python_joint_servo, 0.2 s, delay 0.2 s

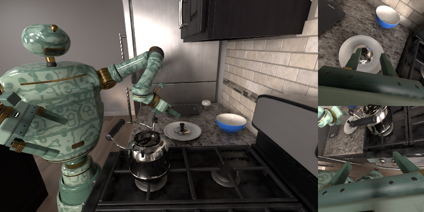R joints 72 49 -43 123 -108 87 -10, 433 -97 1136, 17 73 -66, 82 -47 -32, 110. L joints 133 47 -138 126 -160 122 101, 461 386 1048, 33 71 -62, 92 -38 6, 50. Torso joints 322. Camera 919 -151 1362, -68 64 -36, 70 72 -5
right.servo_j([1.250, 0.859, -0.751, 2.148, -1.877, 1.514, -0.170])
right.gripper.move(0.110)
left.servo_j([2.328, 0.826, -2.416, 2.200, -2.789, 2.125, 1.760])
left.gripper.move(0.050)
torso.move(0.322)

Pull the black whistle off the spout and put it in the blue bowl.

right.servo_j([1.251, 0.859, -0.751, 2.148, -1.877, 1.514, -0.169])
left.servo_j([2.483, 0.779, -2.268, 2.289, -2.659, 2.115, 1.697])
